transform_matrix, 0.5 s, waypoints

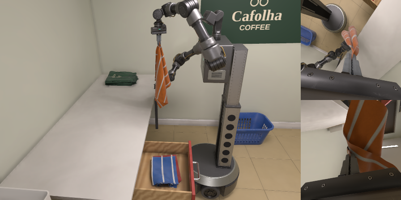R 500 -19 966, 22 97 4, -98 22 0, 2. L 469 -7 1373, -1 0 -100, 93 36 -1, 2. Base. Camera 265 1600 1723, 16 -87 -46, -99 -16 -4
right matrix: 0.006 -0.976 0.220 0.500 0.035 0.220 0.975 -0.019 -0.999 0.002 0.035 0.966; gripper: 0.002
left matrix: -0.364 0.931 -0.008 0.469 0.931 0.364 0.001 -0.007 0.004 -0.007 -1.000 1.373; gripper: 0.002
base: 0.000 0.000 0.000

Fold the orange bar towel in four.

right matrix: 0.005 -0.975 0.221 0.504 0.033 0.221 0.975 -0.053 -0.999 0.002 0.033 0.986; gripper: 0.000
left matrix: -0.363 0.932 -0.008 0.469 0.932 0.363 0.002 -0.008 0.004 -0.006 -1.000 1.372; gripper: 0.000
